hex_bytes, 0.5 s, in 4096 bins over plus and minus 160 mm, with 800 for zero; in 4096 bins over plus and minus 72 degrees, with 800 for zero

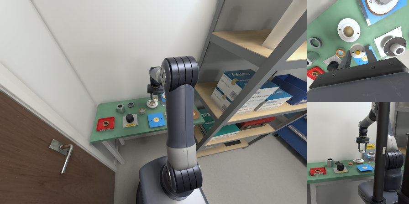R 15 553 562, 0 100 1, 100 0 -2, 43. Base. Camera 692, 0 72 69, 100 0 0

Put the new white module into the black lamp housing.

50F2D79187F87FB691AF4800800800
